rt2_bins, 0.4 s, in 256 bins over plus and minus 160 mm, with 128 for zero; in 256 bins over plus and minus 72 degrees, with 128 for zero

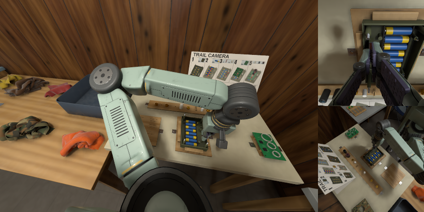R 497 -156 70, 17 0 -98, 2 100 0, 1. Base. Camera 236 12 490, 69 10 -71, 15 -99 0

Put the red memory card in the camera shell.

0 132 129 124 128 143 128 255 128 128 128
